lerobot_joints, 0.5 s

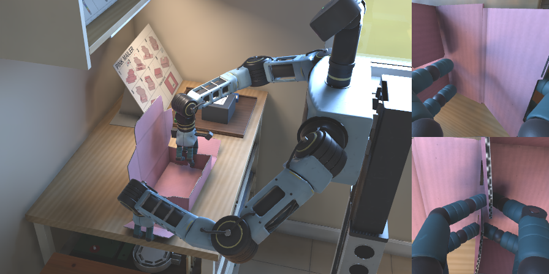R joints 66 28 -81 82 -108 86 143, 495 -110 33, -5 1 -100, -1 100 1, 0, tips 19 2 126, 19 15 131, -19 7 117, -19 -7 118. L joints 42 43 -48 79 -96 79 107, 511 202 27, -3 -47 -88, 6 88 -47, 60, tips 18 38 120, 19 -38 120, -19 -38 120, -19 38 120. Torso joints 765. Base. Camera 114 1158 1062, 20 -79 -58, -97 -25 1
{"right_j1.pos": 66.0, "right_j2.pos": 27.9, "right_j3.pos": -81.3, "right_j4.pos": 82.2, "right_j5.pos": -107.8, "right_j6.pos": 85.7, "right_j7.pos": 142.8, "right_grip.pos": 0, "right_thumb_x.pos": 18.7, "right_thumb_y.pos": 2.0, "right_thumb_z.pos": 125.7, "right_index_x.pos": 18.6, "right_index_y.pos": 15.3, "right_index_z.pos": 130.7, "right_middle_x.pos": -18.6, "right_middle_y.pos": 6.6, "right_middle_z.pos": 117.1, "right_ring_x.pos": -18.6, "right_ring_y.pos": -7.2, "right_ring_z.pos": 117.6, "left_j1.pos": 42.3, "left_j2.pos": 43.1, "left_j3.pos": -48.2, "left_j4.pos": 79.4, "left_j5.pos": -96.4, "left_j6.pos": 78.8, "left_j7.pos": 107.4, "left_grip.pos": 53, "left_thumb_x.pos": 18.5, "left_thumb_y.pos": 38.2, "left_thumb_z.pos": 119.8, "left_index_x.pos": 18.6, "left_index_y.pos": -37.6, "left_index_z.pos": 119.8, "left_middle_x.pos": -18.6, "left_middle_y.pos": -38.4, "left_middle_z.pos": 120.3, "left_ring_x.pos": -18.6, "left_ring_y.pos": 37.8, "left_ring_z.pos": 120.1, "t1.pos": 765.0, "forward.pos": 0.0, "left.pos": 0.0, "turn_left.pos": 0.0}

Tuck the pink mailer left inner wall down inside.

{"right_j1.pos": 66.1, "right_j2.pos": 27.5, "right_j3.pos": -81.4, "right_j4.pos": 81.6, "right_j5.pos": -107.7, "right_j6.pos": 86.0, "right_j7.pos": 142.6, "right_grip.pos": 0, "right_thumb_x.pos": 18.6, "right_thumb_y.pos": 16.3, "right_thumb_z.pos": 115.2, "right_index_x.pos": 18.6, "right_index_y.pos": 0.2, "right_index_z.pos": 125.3, "right_middle_x.pos": -18.6, "right_middle_y.pos": -2.7, "right_middle_z.pos": 111.6, "right_ring_x.pos": -18.6, "right_ring_y.pos": 3.4, "right_ring_z.pos": 111.5, "left_j1.pos": 43.6, "left_j2.pos": 41.8, "left_j3.pos": -46.6, "left_j4.pos": 84.3, "left_j5.pos": -93.2, "left_j6.pos": 80.1, "left_j7.pos": 112.6, "left_grip.pos": 54, "left_thumb_x.pos": 18.5, "left_thumb_y.pos": 38.4, "left_thumb_z.pos": 119.9, "left_index_x.pos": 18.6, "left_index_y.pos": -38.0, "left_index_z.pos": 119.9, "left_middle_x.pos": -18.6, "left_middle_y.pos": -38.1, "left_middle_z.pos": 120.2, "left_ring_x.pos": -18.6, "left_ring_y.pos": 37.6, "left_ring_z.pos": 119.5, "t1.pos": 764.9, "forward.pos": -0.1, "left.pos": -0.2, "turn_left.pos": 0.0}
